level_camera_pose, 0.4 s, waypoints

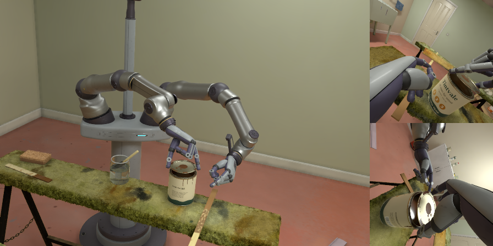R 50 654 1209, 1 86 -51, 99 -7 -10, 58, tips 17 -3 137, 28 110 139, 5 32 79, -11 28 71. L 145 719 1239, -89 36 -28, -30 0 95, 0, tips 36 -84 106, 29 -125 132, 6 -28 85, -11 -24 77. Camera 805, 3 37 93, 100 -9 0
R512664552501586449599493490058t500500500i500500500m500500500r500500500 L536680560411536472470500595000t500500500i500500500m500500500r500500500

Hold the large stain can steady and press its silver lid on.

R512664552501586449599493490042t500508501i499493502 L536680560411536472470500595106t483622512i502481484m500388533r490383537
